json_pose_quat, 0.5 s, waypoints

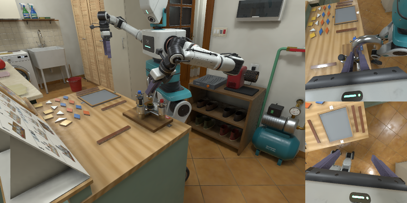R 384 -216 259, 0 0 -100, 0 -100 0, 128. L 278 348 152, 23 -57 -79, -93 -37 0, 20. Base. Camera 584 1122 481, -35 -84 -42, -92 39 -2
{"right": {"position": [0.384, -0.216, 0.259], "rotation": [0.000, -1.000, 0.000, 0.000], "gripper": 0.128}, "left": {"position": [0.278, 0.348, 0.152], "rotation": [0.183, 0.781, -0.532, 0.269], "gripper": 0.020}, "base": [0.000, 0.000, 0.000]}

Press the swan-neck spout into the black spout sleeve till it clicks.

{"right": {"position": [0.384, -0.217, 0.260]}, "left": {"position": [0.278, 0.348, 0.134], "rotation": [0.180, 0.783, -0.535, 0.263], "gripper": 0.012}}
